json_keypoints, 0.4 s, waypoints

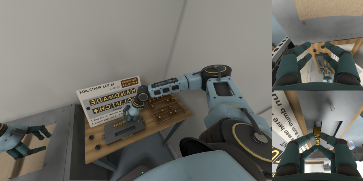R 399 -120 918, 5 47 -88, -99 10 0, 8, tips 18 -13 130, 19 11 131, -19 5 128, -19 -5 128. L 421 264 1018, -8 -28 -96, 96 -27 0, 33, tips 19 25 131, 19 -24 131, -19 -24 131, -19 24 131. Base. Head -28 45. Camera 125 -38 1454, 62 -34 -71, -48 -88 0
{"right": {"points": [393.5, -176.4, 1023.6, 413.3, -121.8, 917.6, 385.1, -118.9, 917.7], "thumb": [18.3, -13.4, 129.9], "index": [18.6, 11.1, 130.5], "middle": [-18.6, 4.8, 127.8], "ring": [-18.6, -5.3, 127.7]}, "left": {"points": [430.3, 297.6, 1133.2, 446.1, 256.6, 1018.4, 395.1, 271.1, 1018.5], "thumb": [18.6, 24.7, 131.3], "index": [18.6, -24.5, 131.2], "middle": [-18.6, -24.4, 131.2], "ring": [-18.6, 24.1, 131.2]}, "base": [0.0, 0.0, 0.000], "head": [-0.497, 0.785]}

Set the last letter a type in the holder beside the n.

{"right": {"points": [393.2, -178.2, 1022.8, 408.8, -123.3, 916.8, 389.0, -121.2, 916.8], "thumb": [18.4, 6.9, 119.5], "index": [18.6, -19.9, 110.5], "middle": [-18.6, -17.7, 112.8], "ring": [-18.6, 17.2, 112.8]}, "left": {"points": [430.1, 297.6, 1133.3, 445.8, 256.5, 1018.6, 394.9, 271.0, 1018.6], "thumb": [18.6, 24.1, 130.9], "index": [18.6, -24.0, 131.5], "middle": [-18.6, -24.0, 131.5], "ring": [-18.6, 24.1, 131.4]}}
